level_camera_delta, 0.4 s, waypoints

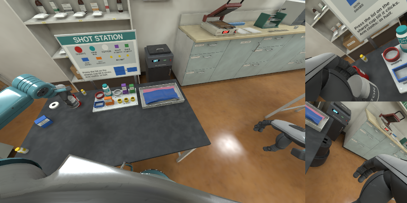R 435 405 139, 0 100 0, 23 0 97, 62, tips 15 8 124, 21 86 125, 4 85 125. L -463 442 365, 0 100 0, 51 0 -86, 44, tips 15 -16 124, 21 -75 125, 4 -74 125. Base. Camera 608, 0 78 63, 100 0 0

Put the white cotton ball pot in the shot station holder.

R500500500500500500501t500500500i500500500m500500500 L547494549501510500485t499489498i500507499m500504499 B500500500
